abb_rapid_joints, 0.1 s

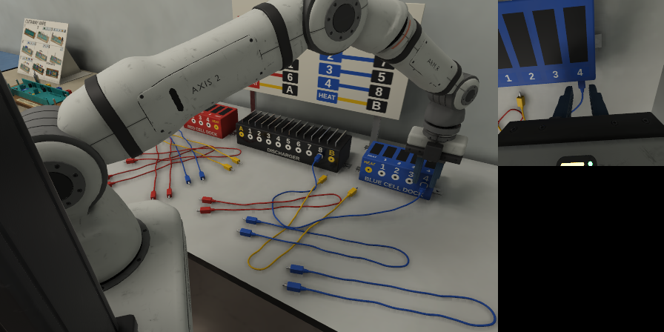R joints 78 66 58 0 56 -33, 212 -692 833, 0 0 -100, -71 -71 0, 26. Torso joints 533. Base. Camera -328 -173 1316, 82 -15 -56, -21 -98 -4
MoveAbsJ [77.6,66.0,58.0,0.0,56.1,-32.5], vmax, fine, tool0;
g_MoveTo 25.9;
Set_torso [533.0];
Set_base [0.0,0.0,0.0];

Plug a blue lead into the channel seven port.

MoveAbsJ [77.0,58.7,70.6,0.0,50.8,-36.3], vmax, fine, tool0;
